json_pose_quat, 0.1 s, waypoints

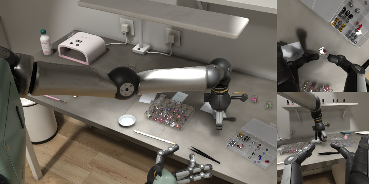R 554 112 91, 81 56 18, 58 -82 -1, 40, tips 0 -30 145, 23 99 133, 0 28 146, -23 99 133. L 761 270 22, 7 -10 -99, -46 -89 6, 19, tips 0 20 129, 23 -101 130, 0 -16 131, -23 -100 132. Camera 283 -529 860, 17 78 -60, 97 -24 -4
{"right": {"position": [0.554, 0.112, 0.091], "rotation": [0.235, -0.613, -0.189, -0.730], "gripper": 0.040, "thumb": [0.000, -0.030, 0.145], "index": [0.023, 0.099, 0.133], "middle": [0.000, 0.028, 0.146], "ring": [-0.023, 0.099, 0.133]}, "left": {"position": [0.761, 0.270, 0.022], "rotation": [0.042, 0.970, -0.235, 0.045], "gripper": 0.019, "thumb": [0.000, 0.020, 0.129], "index": [0.023, -0.101, 0.130], "middle": [0.000, -0.016, 0.131], "ring": [-0.023, -0.100, 0.132]}}

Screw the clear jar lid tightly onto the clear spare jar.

{"right": {"rotation": [0.234, -0.613, -0.192, -0.730], "gripper": 0.041, "thumb": [0.000, -0.030, 0.144], "index": [0.023, 0.102, 0.129], "ring": [-0.023, 0.102, 0.129]}, "left": {"position": [0.760, 0.270, 0.019], "rotation": [0.040, 0.969, -0.239, 0.045], "gripper": 0.016, "middle": [0.000, -0.015, 0.130], "ring": [-0.023, -0.102, 0.130]}}
